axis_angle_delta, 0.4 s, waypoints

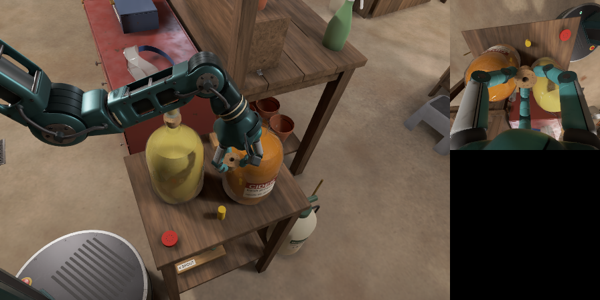R 404 -370 984, 0 1 -100, -35 94 0, 34, tips 0 -24 151, 22 13 152, -22 13 152. Base. Camera 20 -540 1559, 55 27 -79, 53 -84 8

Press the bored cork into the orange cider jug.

position: 10.6 -0.6 9.3; rotation: 0.05 0.00 1.00 11.7; gripper: 1.9; thumb: 0.0 2.9 -1.5; index: -3.5 -2.1 -2.5; middle: 3.5 -2.1 -2.5
